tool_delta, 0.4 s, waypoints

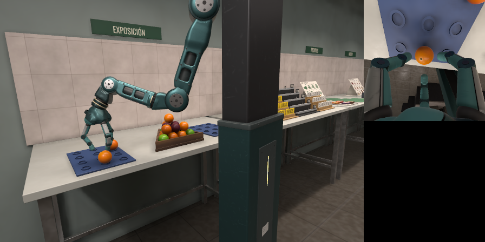R -329 237 780, 7 100 -4, 97 -6 25, 63, tips 0 -40 152, 35 20 152, -35 20 152. Base. Camera 323, -1 19 98, 100 4 0

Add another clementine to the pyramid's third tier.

R501500525500500500499t500501500i499500500m501499500 B500500500
